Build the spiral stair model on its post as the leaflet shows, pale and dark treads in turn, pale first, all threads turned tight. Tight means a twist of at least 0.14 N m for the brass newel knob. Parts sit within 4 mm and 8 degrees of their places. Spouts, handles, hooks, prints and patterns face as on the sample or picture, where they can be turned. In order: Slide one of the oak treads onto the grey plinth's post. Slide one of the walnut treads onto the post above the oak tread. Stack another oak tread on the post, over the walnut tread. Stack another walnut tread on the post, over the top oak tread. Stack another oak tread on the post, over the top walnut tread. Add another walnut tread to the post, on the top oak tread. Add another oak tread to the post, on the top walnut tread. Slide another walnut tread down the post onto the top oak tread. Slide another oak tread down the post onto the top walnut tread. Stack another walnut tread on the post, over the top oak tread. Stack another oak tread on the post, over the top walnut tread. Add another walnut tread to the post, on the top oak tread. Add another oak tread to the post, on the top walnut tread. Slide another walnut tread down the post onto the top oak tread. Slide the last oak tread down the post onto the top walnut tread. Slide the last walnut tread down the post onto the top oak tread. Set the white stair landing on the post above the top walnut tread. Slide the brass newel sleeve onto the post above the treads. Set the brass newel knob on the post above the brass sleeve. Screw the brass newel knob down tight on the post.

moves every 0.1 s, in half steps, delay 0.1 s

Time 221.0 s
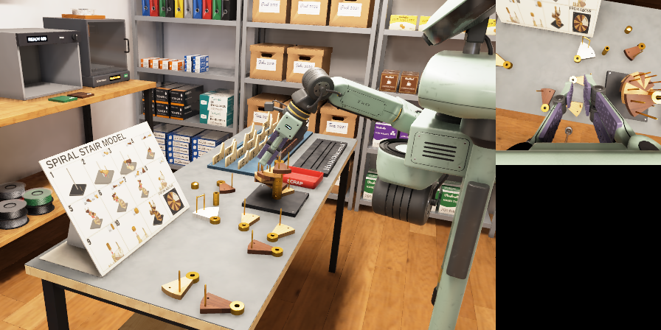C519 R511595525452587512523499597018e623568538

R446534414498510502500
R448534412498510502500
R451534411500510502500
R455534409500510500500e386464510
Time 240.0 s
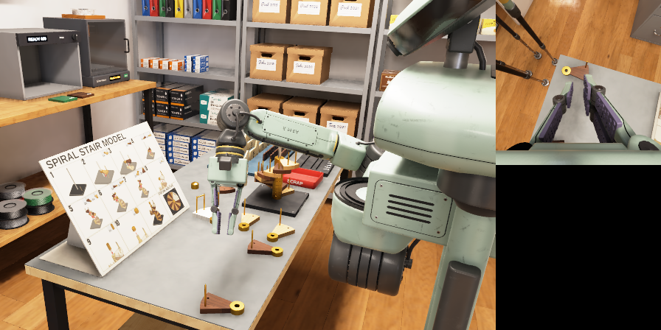C519 R487611453499587450400500502018e572582485

R465544460500464502500
R472536468500464502500
R477532473500466500500
R484522480500472500500e456490504
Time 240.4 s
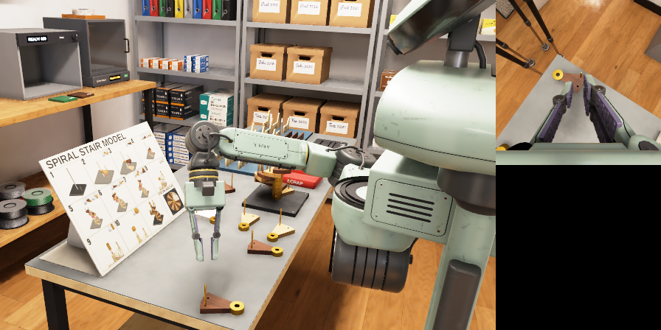C519 R480620445513587452403500474018e558586487

R492512488500476500500e473468501
R497504495500484500500e482478500
R498502498500490500500
hold
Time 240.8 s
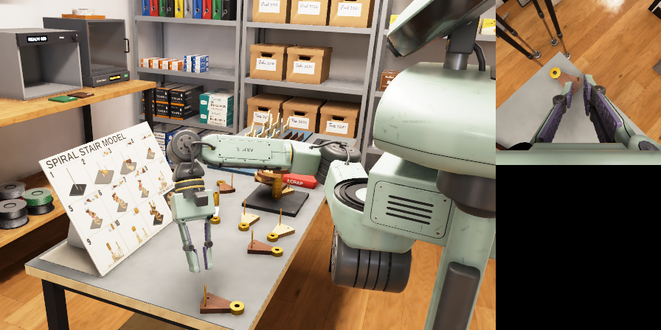C519 R478623442520587454409500460018e553582487

hold
hold
hold
hold
R503510496
